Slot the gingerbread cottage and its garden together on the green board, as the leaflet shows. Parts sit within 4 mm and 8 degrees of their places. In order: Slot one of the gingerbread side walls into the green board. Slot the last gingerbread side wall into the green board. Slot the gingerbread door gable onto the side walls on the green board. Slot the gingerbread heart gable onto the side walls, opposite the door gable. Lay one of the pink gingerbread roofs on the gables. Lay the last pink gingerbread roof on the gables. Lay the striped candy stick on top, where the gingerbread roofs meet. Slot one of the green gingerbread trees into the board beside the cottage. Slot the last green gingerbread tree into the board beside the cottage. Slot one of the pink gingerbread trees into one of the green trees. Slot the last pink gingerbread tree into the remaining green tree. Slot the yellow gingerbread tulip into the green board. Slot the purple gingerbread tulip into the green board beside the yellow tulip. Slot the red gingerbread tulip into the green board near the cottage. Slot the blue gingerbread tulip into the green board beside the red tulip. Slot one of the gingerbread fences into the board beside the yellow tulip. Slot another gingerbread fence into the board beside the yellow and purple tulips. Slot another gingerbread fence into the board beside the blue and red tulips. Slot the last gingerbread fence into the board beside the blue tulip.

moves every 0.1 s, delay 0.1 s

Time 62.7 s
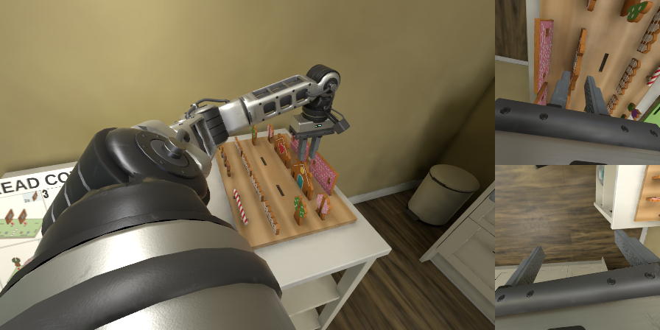C539 R577546277500600500457500590110e588502207 L543598377500600500404500472024e478557349 E564539

hold
L500500500
L500501500
L500507501
L500514502
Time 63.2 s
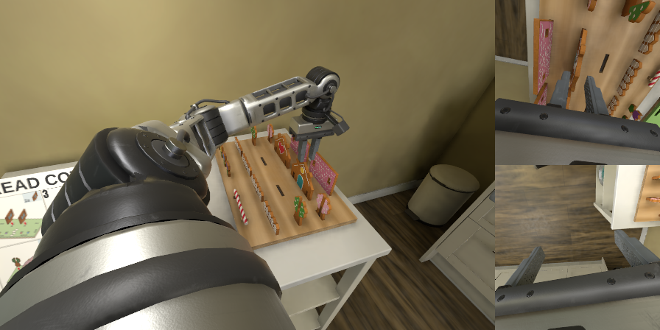C539 R577546277500600500457500590110e588502207 L543599377500600500404500473024e478558349 E564539

L500519501
L500520500
L500517500
L500512500
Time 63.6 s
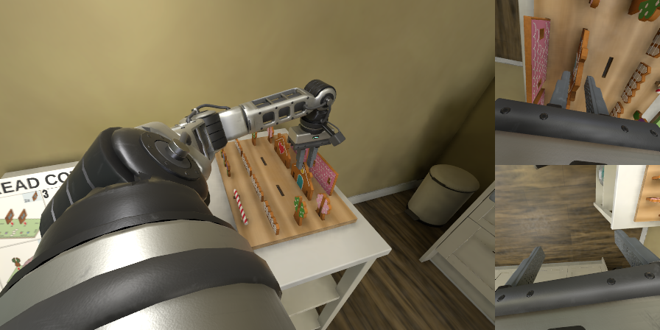C539 R577546277500600500457500590110e588502207 L543607378500600500404500472024e478560349 E564539

L500507500
hold
hold
L501499500500501500476
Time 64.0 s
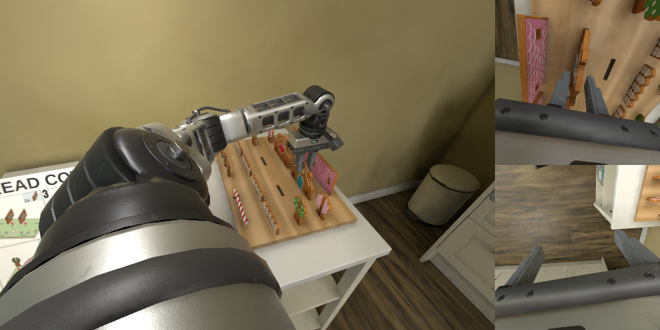C539 R577546277500600500457500590110e588502207 L543609378500600500404500472024e478560348 E564539

hold
L500500500
hold
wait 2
L500491500
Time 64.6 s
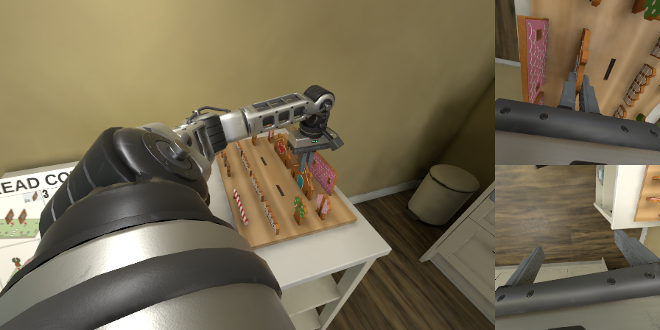C539 R577546277500600500457500590110e588502207 L543609378500600500404500473007e478560348 E564539

L499480500
L497467501
L492461504500499500500
L479466511501494502500
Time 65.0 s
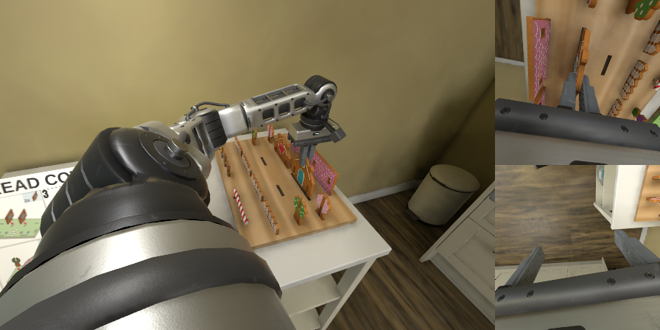C539 R577546277500600500457500590110e588502207 L542599378500600500404500473007e477556350 E564539

L467475517502488505500
L459482520502486506500e477480503
L454487521502485506500
L451489521502484506500
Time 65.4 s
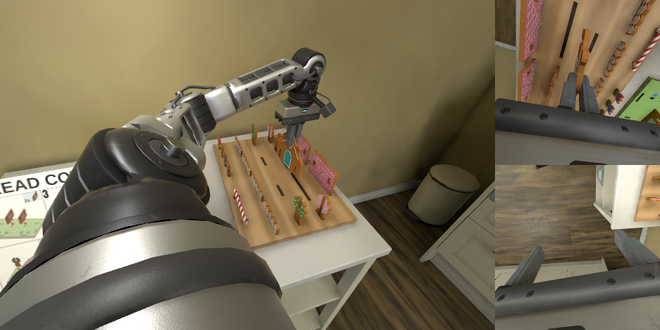C539 R576546277500600500457500590110e588502206 L527588386493600502410495457007e467548351 E564539

L450490519502484505500
L450490516502483503500
L450489514501483503500
L450490511501483502500
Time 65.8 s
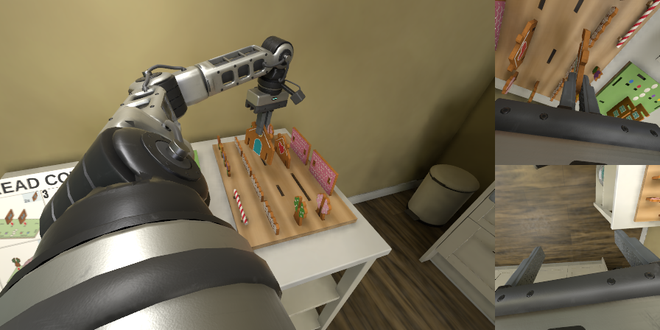C539 R577546277500600500457500590110e588502206 L505584394486599502424491435007e454537349 E564539

L450491509502482501500
L450491506502482501500
L451492504501482500500
L452493502501482499500
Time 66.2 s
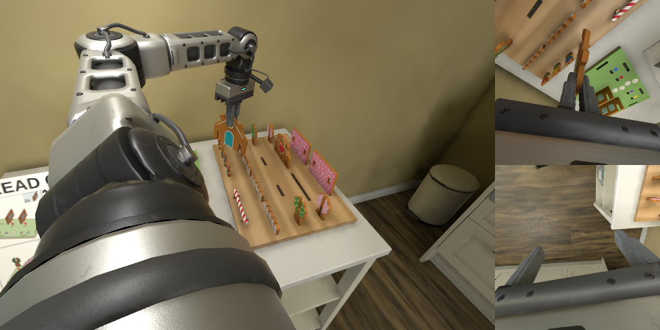C539 R577546277500600500457500590110e588502207 L483580397484599501445492417007e443519343 E564539

L452494500501482499500
L452495498501482499500
L454496496502482498500
L456497494502483498500
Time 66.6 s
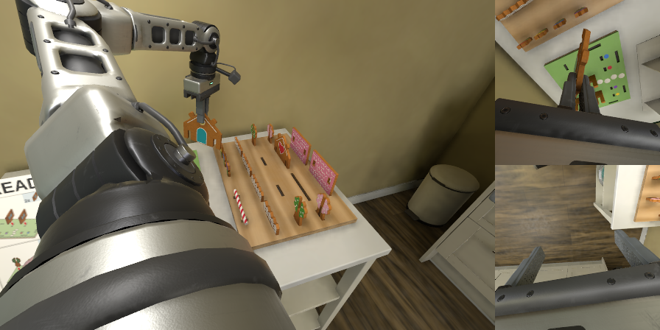C539 R577546277500600500457500590110e588502206 L462578397487599498470494405007e435509335 E564539

L457498492501483497500
L457499490501482497500
L458500488502482497500e483495480
L460501487502483497500e483498480
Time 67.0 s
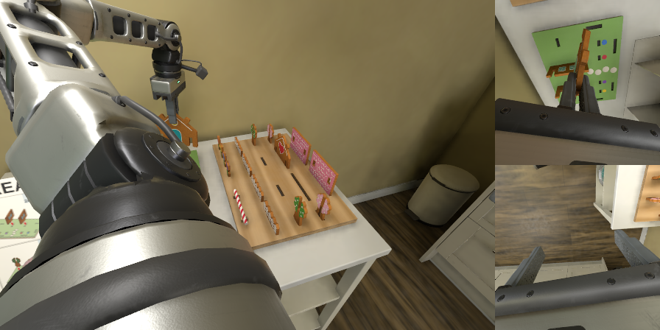C539 R577546277500600500457500590110e588502206 L443577393492600498497498400007e428505326 E564539

L462502487502483496500
L465503488502483496500
L470505489501485497500
L479514492501490498500
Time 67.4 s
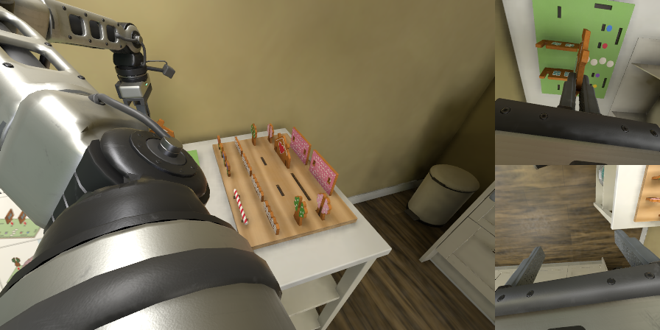C539 R577546277500600500457500590110e588502207 L427578388499600500522500403007e422504318 E564539

L487522495
L494521497500499500500
L498515499
L500508500
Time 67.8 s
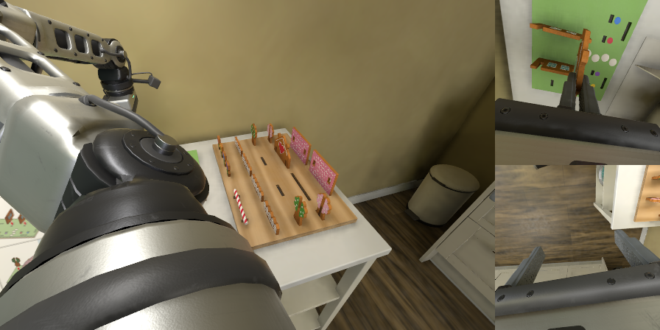C539 R577546277500600500457500590110e588502206 L422586386500600500529500404007e420507318 E564539

L500504501
L500502500
hold
hold
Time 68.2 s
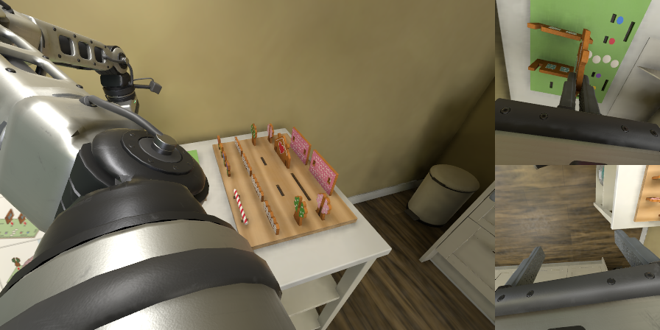C539 R577546277500600500457500590110e588502206 L421588386500600500529500404007e420508318 E564539

hold
L500500500
L500501500
L500502499
L500504499
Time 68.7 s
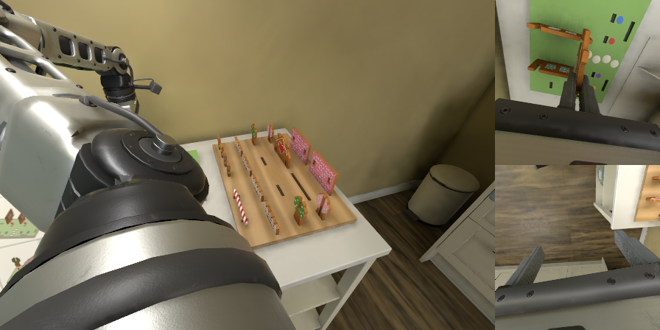C539 R577546277500600500457500590110e588502207 L421589386500600500529500404007e420508318 E564539

L500505500
L500505500
L500505500
L500505500
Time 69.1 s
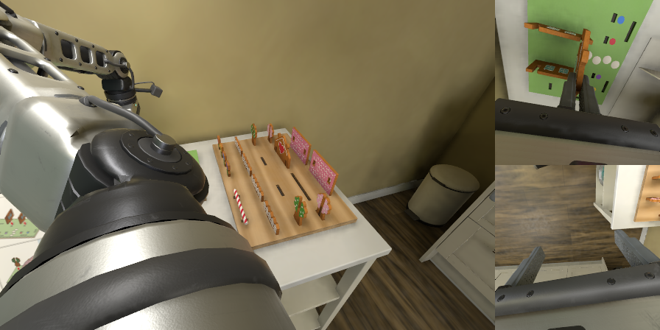C539 R577546277500600500457500590110e588502207 L421591386500600500529500404007e420509319 E564539

L500505500
L500505500
L500505500
L500505500
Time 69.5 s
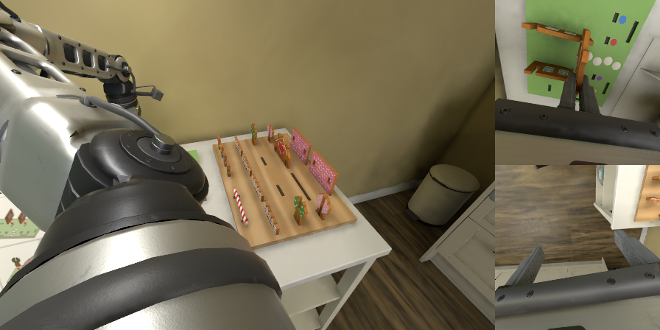C539 R577546277500600500457500590110e588502207 L421593386500600500529500404007e420510320 E564539

L500505500
L500505500
L500505500
L500505500
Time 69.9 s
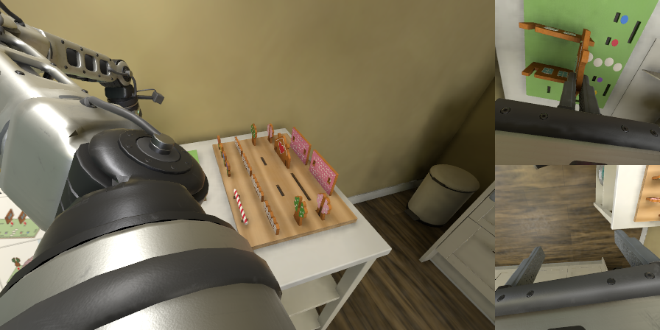C539 R577546277500600500457500590110e588502207 L421596386500600500529500404007e420510320 E564539

L500505500
L500505500
L500505500
L500505500
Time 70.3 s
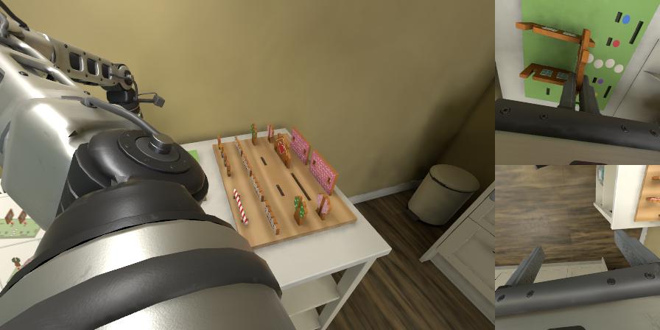C539 R577546277500600500457500590110e588502207 L421598386500600500529500404007e421511321 E564539

L500505500
L500505500
L500505500
L501505500
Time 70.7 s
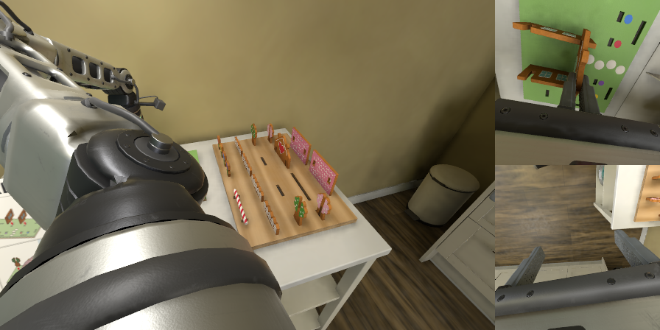C539 R577546277500600500457500590110e588502207 L421601386500600500529500404007e421512322 E564539

L500505500
L500505500
L500505500
L500505500
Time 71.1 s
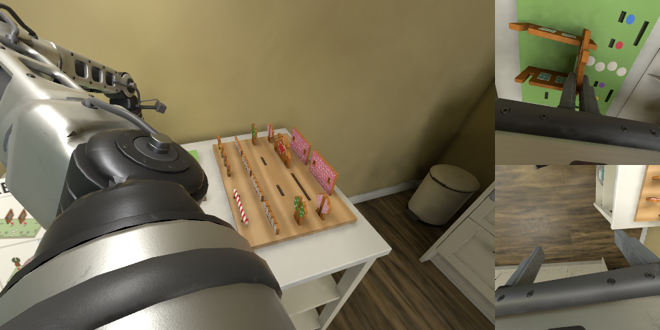C539 R577546277500600500457500590110e588502207 L421603386500600500529500404007e421513322 E564539

L500505500
L500505500
L500505500
L500505500
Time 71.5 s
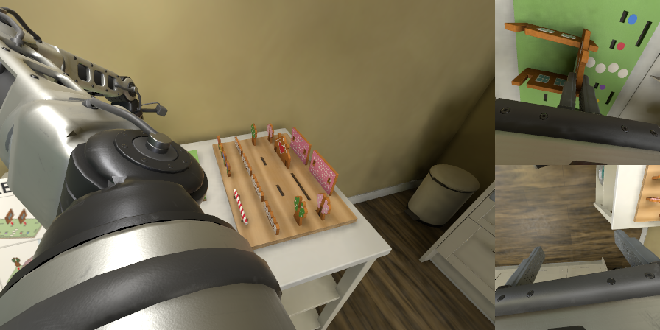C539 R577546277500600500457500590110e588502207 L421605386500600500529500404007e421514323 E564539

L500504500
hold
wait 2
L500501500500500500517
hold
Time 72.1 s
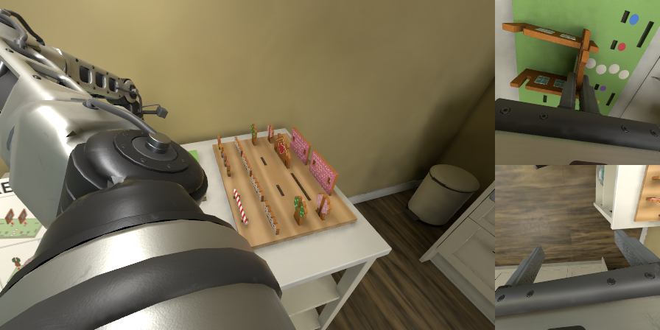C539 R577546277500600500457500590110e588502207 L421606386500600500529500404007e421515323 E564539

hold
hold
L500494500
L500483500
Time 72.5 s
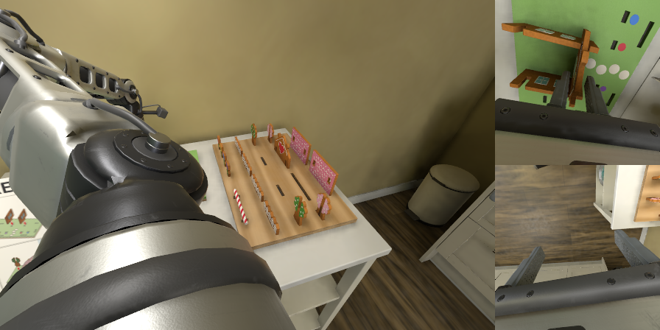C539 R577546277500600500457500590110e588502207 L422606386500600500529500404024e421514323 E564539

L501470500e497489491
L504461502e498486490
L512462505500501500500e502486495
L522470510500504501500e506490503
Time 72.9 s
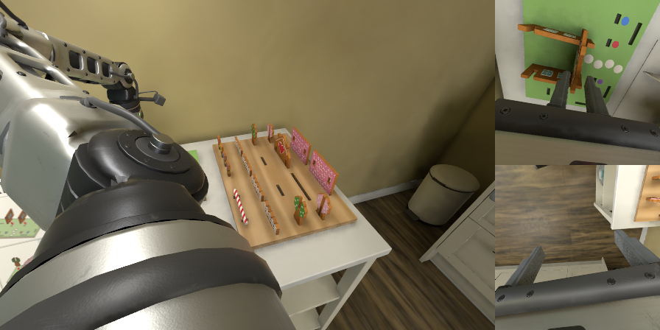C539 R577546277500600500457500590110e588502207 L423592387500600501529501404024e421509320 E564539

L528481513500509501500
L527491513501515501500
L528496513501518502500
L534498516501519502500
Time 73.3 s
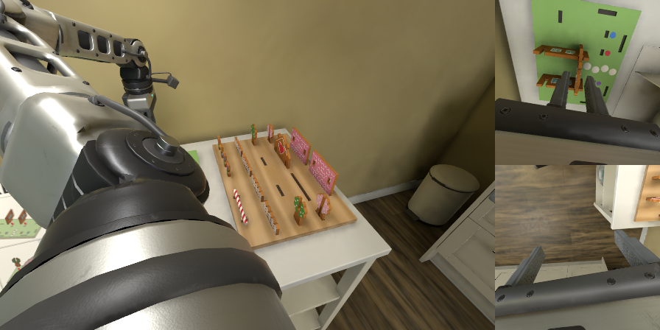C539 R577546277500600500457500590110e588502207 L434585392498600502512502401024e424508324 E564539

L539500518501519502500
L542501518501518502500
L544501518501518502500
L544501517501519501500
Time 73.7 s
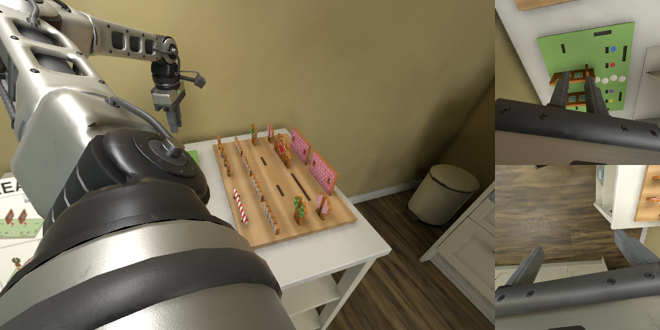C539 R577546277500600500457500590110e588502207 L452585399495600504483503401024e432512333 E564539

L544501516501519501500
L544500514502518502500
L545500513502518502500
L545501513501519502500
